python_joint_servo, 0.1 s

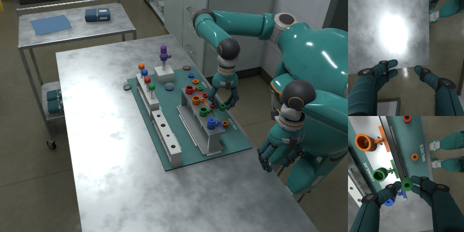R joints 101 45 -65 111 -82 96 100, 387 -38 167, 0 1 -100, -98 20 0, 18, tips 0 -17 145, 12 17 146, -12 18 146. L joints 95 92 -58 111 -70 102 -145, 401 337 251, 1 0 -100, -99 17 -1, 34, tips 0 26 145, 12 -25 147, -12 -25 146. Torso joints 464. Base. Camera 857 822 945, -23 -72 -65, -95 31 0
right.servo_j([1.764, 0.778, -1.132, 1.941, -1.427, 1.677, 1.752])
right.gripper.move(0.018)
right.move_thumb(0.000, -0.017, 0.145)
right.move_index(0.012, 0.017, 0.146)
right.move_middle(-0.012, 0.018, 0.146)
left.servo_j([1.658, 1.612, -1.018, 1.942, -1.224, 1.775, -2.534])
left.gripper.move(0.034)
left.move_thumb(0.000, 0.026, 0.145)
left.move_index(0.012, -0.025, 0.147)
left.move_middle(-0.012, -0.025, 0.146)
torso.move(0.464)
base.move(0.000, 0.000, 0.000)

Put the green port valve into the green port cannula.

right.servo_j([1.781, 0.794, -1.135, 1.902, -1.413, 1.684, 1.947])
right.gripper.move(0.003)
right.move_thumb(0.000, -0.007, 0.141)
right.move_index(0.012, 0.009, 0.143)
right.move_middle(-0.012, 0.009, 0.143)
left.move_index(0.012, -0.025, 0.146)
